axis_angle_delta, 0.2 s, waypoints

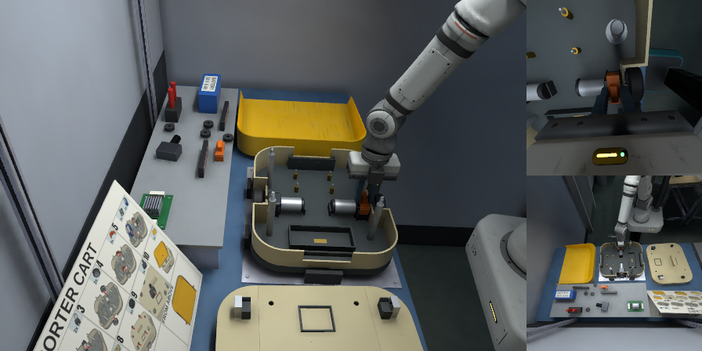R 407 -166 82, 0 0 -100, -99 -14 0, 21. Base. Camera 578 647 769, 8 -77 -63, -99 -14 6

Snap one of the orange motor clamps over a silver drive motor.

position: 0.1 -0.1 -1.2; rotation: -0.72 0.00 0.69 0.6; gripper: 0.0
base: 0.0 0.0 0.0
